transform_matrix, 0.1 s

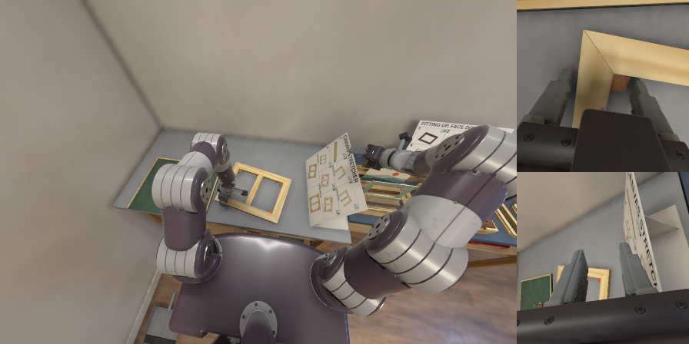R 525 -316 347, 69 39 -62, 4 -87 -50, 40. L 388 244 26, 5 20 -98, 97 -22 0, 74. Base. Camera 13 10 882, 55 9 -83, 15 -99 0
right matrix: 0.727 0.040 0.685 0.525 -0.317 -0.866 0.387 -0.316 0.609 -0.498 -0.617 0.347; gripper: 0.040
left matrix: 0.219 0.974 0.048 0.388 0.953 -0.225 0.204 0.244 0.209 0.001 -0.978 0.026; gripper: 0.074
base: 0.000 0.000 0.000

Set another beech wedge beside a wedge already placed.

right matrix: 0.727 0.040 0.685 0.525 -0.317 -0.866 0.386 -0.316 0.609 -0.498 -0.617 0.347
left matrix: 0.218 0.975 0.047 0.388 0.953 -0.223 0.204 0.245 0.209 0.000 -0.978 0.039
